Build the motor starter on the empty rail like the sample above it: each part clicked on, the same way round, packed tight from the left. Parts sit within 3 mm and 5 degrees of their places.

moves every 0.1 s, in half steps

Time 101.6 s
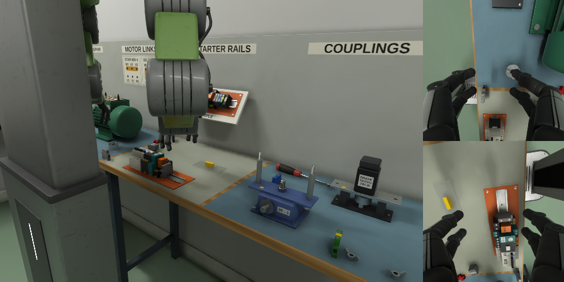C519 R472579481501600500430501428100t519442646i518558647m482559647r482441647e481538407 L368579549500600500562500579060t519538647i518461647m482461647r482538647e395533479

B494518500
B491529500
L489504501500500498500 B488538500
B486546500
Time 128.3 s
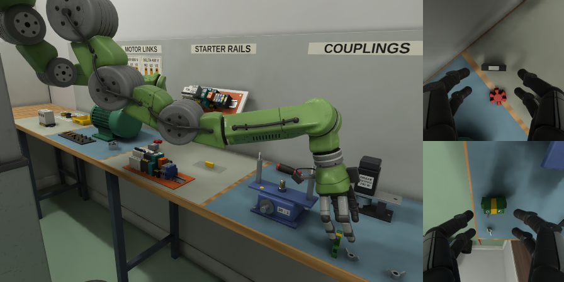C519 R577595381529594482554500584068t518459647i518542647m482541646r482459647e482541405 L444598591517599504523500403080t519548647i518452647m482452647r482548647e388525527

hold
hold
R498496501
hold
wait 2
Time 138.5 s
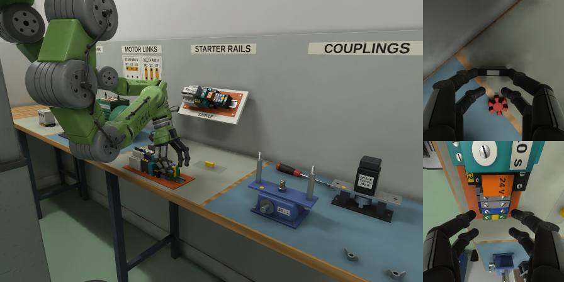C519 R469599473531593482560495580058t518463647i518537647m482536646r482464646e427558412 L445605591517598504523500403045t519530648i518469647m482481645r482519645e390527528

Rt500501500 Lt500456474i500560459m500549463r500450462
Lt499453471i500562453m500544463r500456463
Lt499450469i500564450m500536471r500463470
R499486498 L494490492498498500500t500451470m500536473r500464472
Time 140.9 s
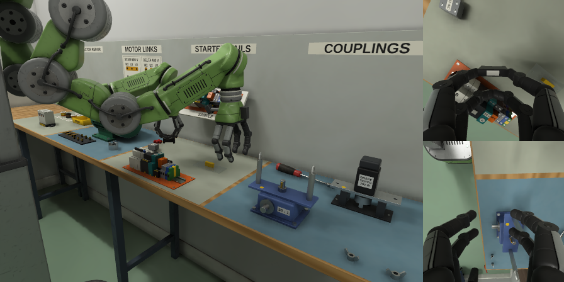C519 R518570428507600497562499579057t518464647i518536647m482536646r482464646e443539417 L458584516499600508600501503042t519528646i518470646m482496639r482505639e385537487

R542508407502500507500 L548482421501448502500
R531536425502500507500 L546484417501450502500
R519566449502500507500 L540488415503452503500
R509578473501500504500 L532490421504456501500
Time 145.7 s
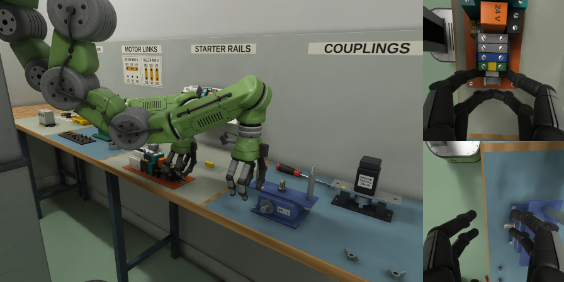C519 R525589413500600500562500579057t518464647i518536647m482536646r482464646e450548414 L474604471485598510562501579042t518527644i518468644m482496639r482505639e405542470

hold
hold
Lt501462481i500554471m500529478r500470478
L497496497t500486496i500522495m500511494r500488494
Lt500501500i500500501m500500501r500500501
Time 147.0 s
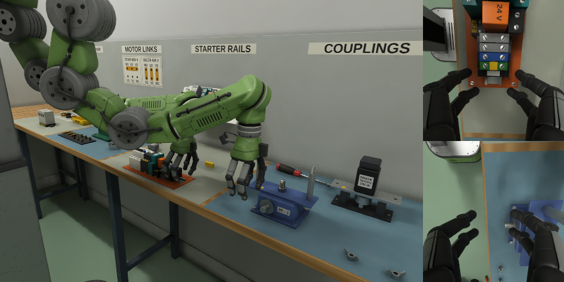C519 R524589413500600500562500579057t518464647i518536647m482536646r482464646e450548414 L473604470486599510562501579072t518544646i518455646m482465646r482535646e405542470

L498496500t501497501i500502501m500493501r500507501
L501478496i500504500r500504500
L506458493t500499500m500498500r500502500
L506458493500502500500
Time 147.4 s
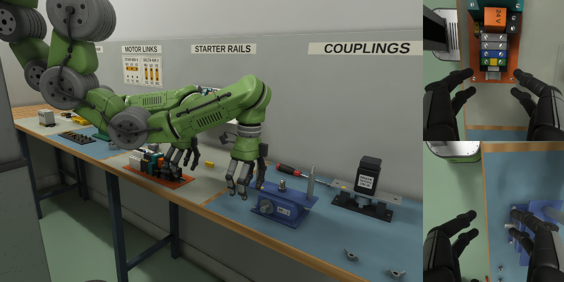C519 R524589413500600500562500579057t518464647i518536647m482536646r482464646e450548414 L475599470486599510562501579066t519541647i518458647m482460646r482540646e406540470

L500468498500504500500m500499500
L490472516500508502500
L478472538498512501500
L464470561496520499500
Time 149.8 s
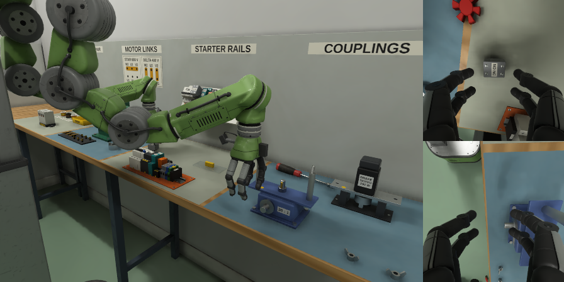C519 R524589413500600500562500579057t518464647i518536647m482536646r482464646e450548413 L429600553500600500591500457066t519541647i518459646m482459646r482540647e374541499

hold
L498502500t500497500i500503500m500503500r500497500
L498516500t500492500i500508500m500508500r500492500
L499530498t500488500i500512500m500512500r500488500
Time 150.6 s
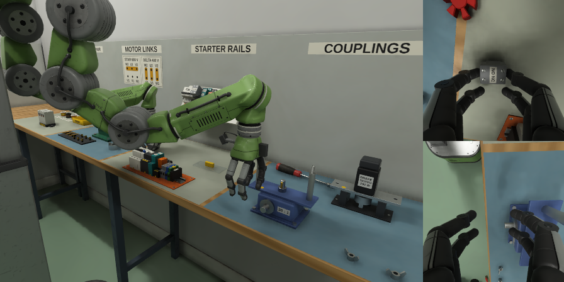C519 R524589413500600500562500579057t518464647i518536647m482536646r482464646e450548413 L429607552500600501591500458037t519525648i518472647m482478647r482522647e374544498

Lt500478490i500533486m500528487r500472487
Lt500464480i500551469m500542472r500458472
L499498498t500460476i500554463m500541470r500459470
L501484488500498500500t500458476i500556462m500532477r500468477
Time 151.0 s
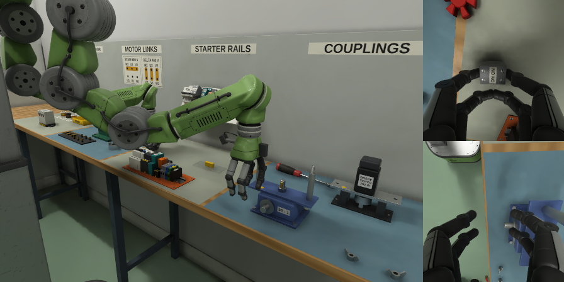C519 R524589413500600500562500579057t518464647i518536647m482536646r482464646e450548413 L429607552500600500591500458034t519524646i518473646m482495638r482505638e374544498

L506468475500492500500m500531479r500469478
L511458455500480500500
L517454438498466500500m500531477
L519454431498456500500
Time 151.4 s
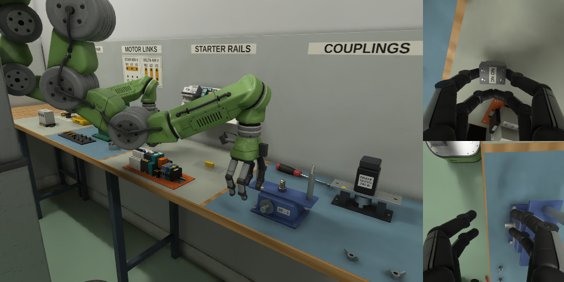C519 R524589413500600500562500579057t518464647i518536647m482536646r482464646e450548413 L433598541500600500597500476034t519524646i518473646m482495639r482505639e373543494

L520456429498448500500
L520460429498444500500
L521462431498442501500
L521466431498442501500
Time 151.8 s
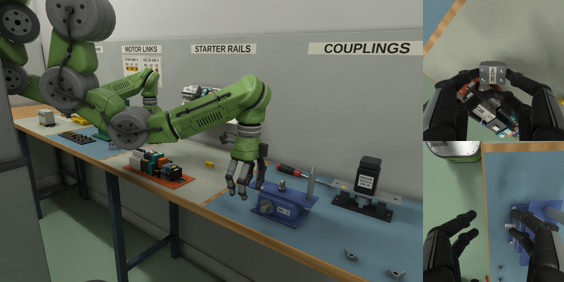C519 R524589413500600500562500579057t518464647i518536647m482536646r482464646e450548414 L437589526500600500598500518034t519524646i518473646m482495639r482505639e372542488

L520470429500442500500
L518474428500444500500
L519478431498448500500
L517484440498456500500
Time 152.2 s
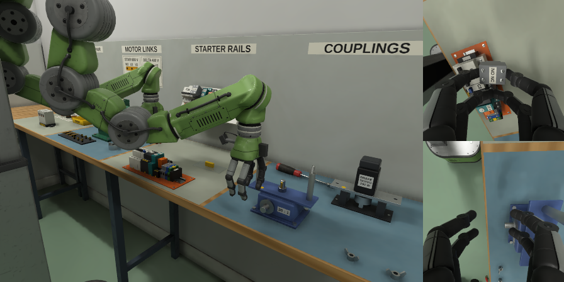C519 R524589413500600500562500579057t518464647i518536647m482536646r482464646e450548414 L442584511500600500583499556034t519524646i518473646m482495639r482505639e372543484

L512488451498466501500
L511490457498474501500
L511492457498476500500e506494491
L514494446498474500500e505492487
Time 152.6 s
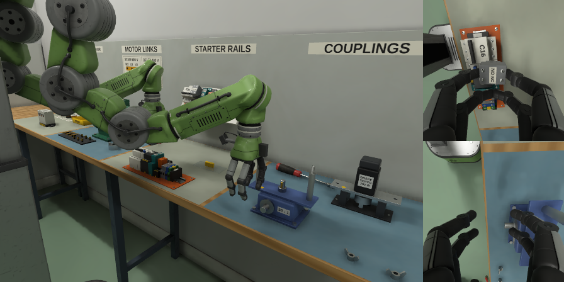C519 R524589413500600500562500579057t518464647i518536647m482536646r482464646e450547414 L445582501500600500569501572034t519524646i518473646m482495639r482505639e374542482

L515496438500474500500e508498485
L510504451500484500500e507506489
L503512470e500508492
L500510485
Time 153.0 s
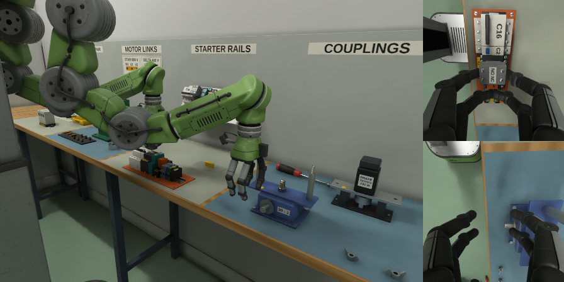C519 R524589413500600500562500579057t518464647i518536647m482536646r482464646e450548414 L447584491499600500562501578034t519524646i518473646m482495639r482505639e375543479

hold
hold
hold
L496502501
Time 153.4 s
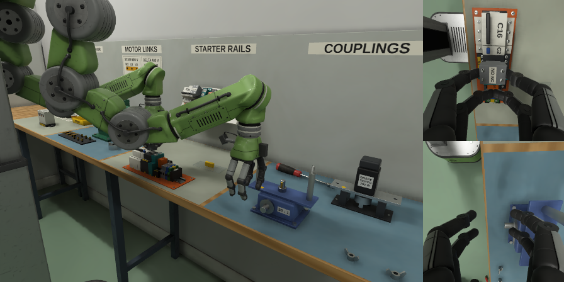C519 R524589413500600500562500579057t518464647i518536647m482536646r482464646e450548414 L447584491500600499562501578034t519524646i518473646m482495639r482505639e375543479

L495506503
L497508503
L498508501
L498510500
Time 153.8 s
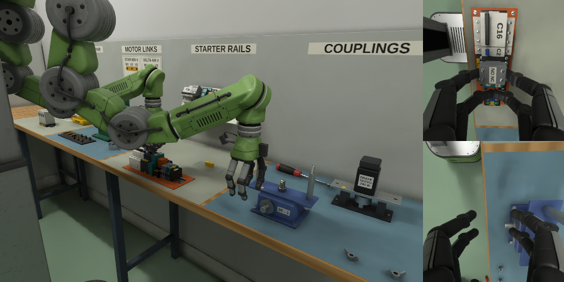C519 R524589413500600500562500579057t518464647i518536647m482536646r482464646e450548414 L447586492499600499562501578034t519524646i518473646m482495639r482505639e374544479

L498512500
L498514500
L496516499
L498518501500500500500
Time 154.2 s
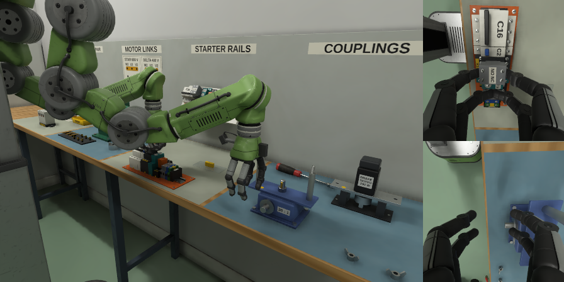C519 R524589413500600500562500579057t518464647i518536647m482536646r482464646e450548414 L447588491500600500562500578034t519523646i518473646m482495639r482505639e374545479

L496524501
L496530501
L496534501
L494534500
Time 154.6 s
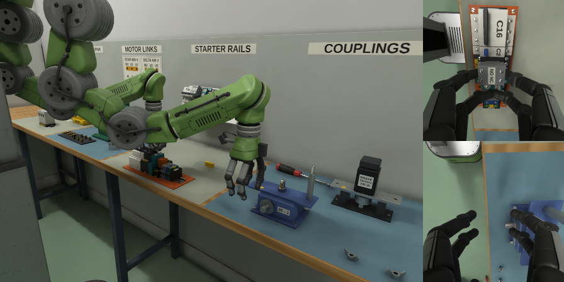C519 R524589413500600500562500579057t518464647i518536647m482536646r482464646e450548414 L448589492500600500562500578034t519522645i518472645m482495639r482505639e375546479

L494530500
L494520500
L494510500
L494500500
L494492500
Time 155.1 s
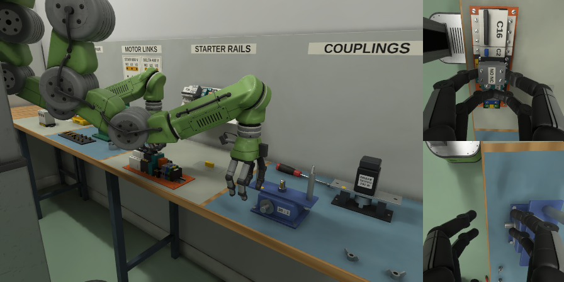C519 R524589413500600500562500579057t518464647i518536647m482536646r482464646e450548414 L448588492499600500562501578034t519522645i518472645m482495639r482505639e375545479

L496490499
hold
hold
L496492499
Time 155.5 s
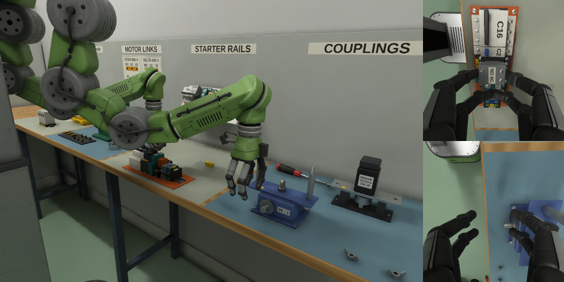C519 R524589413500600500562500579057t518464647i518536647m482536646r482464646e450548413 L447588492499600499562501578034t519523645i518472646m482495639r482505639e374545479

Lt500468485i500547476m500525484r500475484
L496494501t500488496i500518495m500509495r500490495
L496496501t500501500i500500501m500500501r500500501
Li500499500m500499500r500501500
Lt500501500i500499500m500499500r500501500
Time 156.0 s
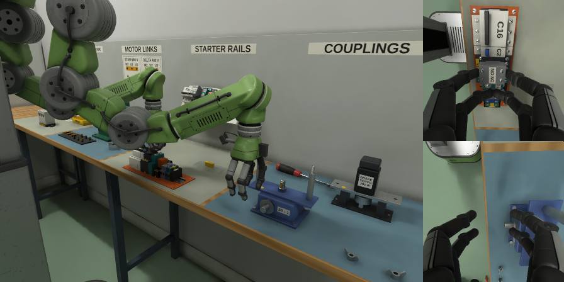C519 R524589413500600500562500579057t518464647i518536647m482536646r482464646e450548414 L447588492499600499562501578039t519525646i518470647m482493641r482507641e374545479

Lt500501499i500498499m500499499r500501499
L498498500t500505499i500495499m500492501r500508501
Lt500513500i500488499m500478504r500522504
L498496500t500511501i500490500m500475505r500525505
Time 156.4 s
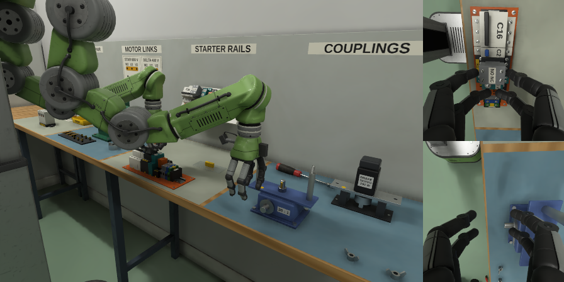C519 R524589413500600500562500579057t518464647i518536647m482536646r482464646e450548414 L447588492499600499562501578050t519531645i518465646m482485642r482515642e374545479

L498496500t500506501i500495500m500480504r500520504
L498494500i500501501m500488503r500512503
L499482498i500504500
L500468500m500497501r500503501
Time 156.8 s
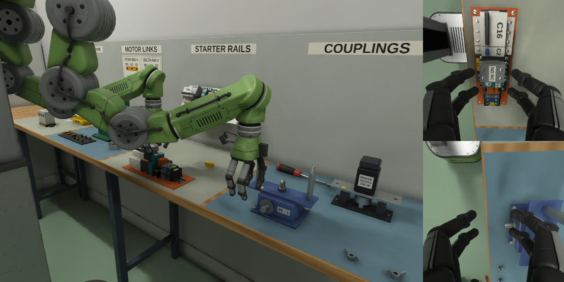C519 R524589413500600500562500579057t518464647i518536647m482536646r482464646e450548414 L447586491499600499562501578060t519537646i518461646m482465647r482535647e375544479

L500452510i500502500m500498500
L500440523r500501500
L499442539
L496452549
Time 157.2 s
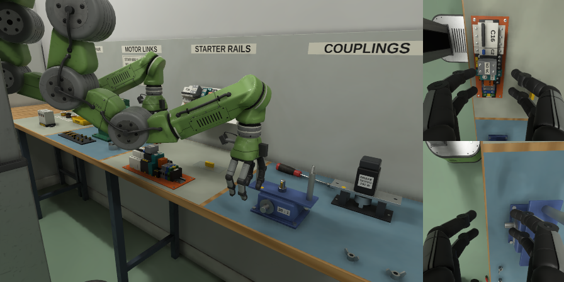C519 R524589413500600500562500579057t518464647i518536647m482536646r482464646e450548414 L448574496499600499562501578058t519537646i518463646m482463647r482536647e377536481

L495466546
L495476536
Re500502500 L495486519e501474504
hold
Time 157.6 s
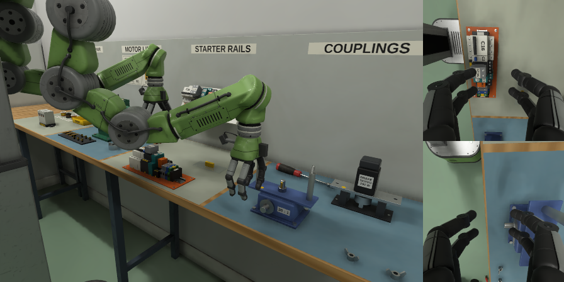C519 R524589413500600500562500579057t518464647i518536647m482536646r482464646e450548414 L448569504499600499562501578058t519537646i518463646m482463647r482536647e378530483

hold
hold
hold
hold
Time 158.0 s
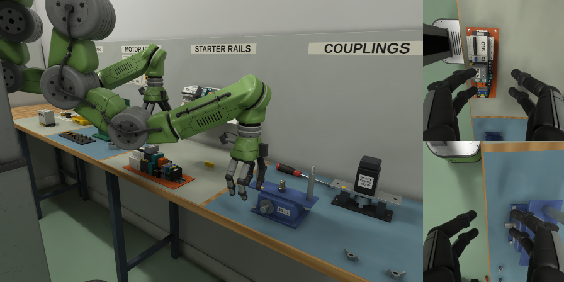C519 R524589413500600500562500579057t518464647i518536647m482536646r482464646e450548414 L447569504499600499562501578058t519537646i518463646m482463647r482536647e378530483

hold
hold
hold
hold
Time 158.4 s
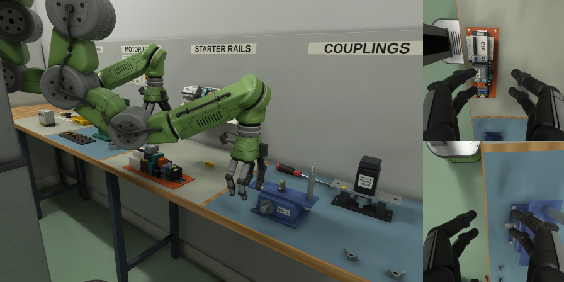C519 R524589413500600500562500579057t518464647i518536647m482536646r482464646e450548414 L447569504499600499562501578058t519537646i518463646m482463647r482536647e378530483

hold
hold
hold
hold
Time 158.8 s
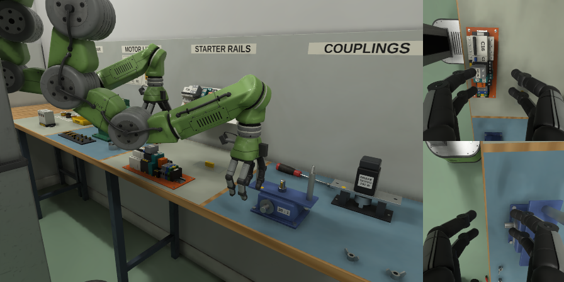C519 R524589413500600500562500579057t518464647i518536647m482536646r482464646e450548414 L447569504499600499562501578058t519537646i518463646m482463647r482536647e378530483

done
